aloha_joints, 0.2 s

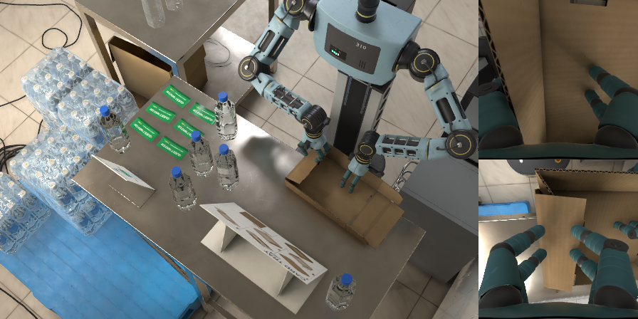R joints 50 15 -77 104 53 -93 -6, 354 36 90, 1 10 -99, 6 99 10, 32, tips 19 -24 131, 19 24 131, -19 24 131, -19 -25 131. L joints 60 61 -108 127 -143 64 79, 327 199 5, 20 -1 -98, 98 -6 20, 77, tips 19 47 131, 19 -46 131, -19 -46 131, -19 47 131. Torso joints 817. Base. Camera 1237 438 1840, -35 -31 -88, -59 81 -5
[1.049, 1.059, -1.880, 2.211, -2.504, 1.113, 1.377, 0.69, 0.019, 0.047, 0.131, 0.019, -0.046, 0.131, -0.019, -0.046, 0.131, -0.019, 0.047, 0.131, 0.878, 0.270, -1.338, 1.816, 0.932, -1.629, -0.097, 0.29, 0.019, -0.024, 0.131, 0.019, 0.024, 0.131, -0.019, 0.024, 0.131, -0.019, -0.025, 0.131, 0.817, 0.000, 0.000, 0.000]

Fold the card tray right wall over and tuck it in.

[1.060, 1.034, -1.875, 2.167, -2.424, 1.112, 1.334, 0.69, 0.018, 0.046, 0.131, 0.019, -0.046, 0.132, -0.019, -0.046, 0.131, -0.019, 0.046, 0.131, 0.880, 0.266, -1.337, 1.807, 0.935, -1.630, -0.101, 0.29, 0.019, -0.024, 0.131, 0.019, 0.025, 0.131, -0.019, 0.025, 0.131, -0.019, -0.025, 0.131, 0.816, 0.000, 0.000, 0.000]
